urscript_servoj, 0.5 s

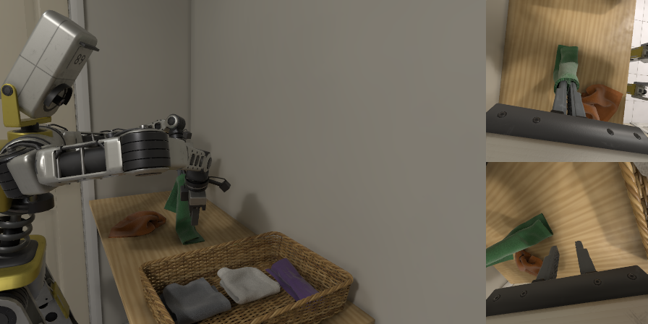R joints 108 41 -115 101 -68 57 62, 462 -111 150, 5 34 -94, -18 -92 -35, 30. L joints 78 43 -61 88 99 -93 133, 495 161 218, 0 -43 -90, -100 2 0, 4. Torso joints 446. Base. Camera 181 -1028 532, 43 88 -21, 90 -43 4
servoj([1.8884, 0.7093, -2.0047, 1.7591, -1.1866, 0.9994, 1.0815]) # right
rq_move(184) # right
servoj([1.3628, 0.7493, -1.0655, 1.5279, 1.7279, -1.6218, 2.3292]) # left
rq_move(246) # left
set_torso([0.446])
set_base([0.000, 0.000, 0.0000])

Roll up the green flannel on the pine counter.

servoj([1.8411, 0.8284, -1.9338, 1.8037, -1.1750, 0.9671, 0.7536]) # right
servoj([1.4610, 0.6852, -1.0448, 1.4921, 1.7276, -1.7373, 2.0538]) # left
rq_move(250) # left
set_base([0.000, 0.000, 0.0002])
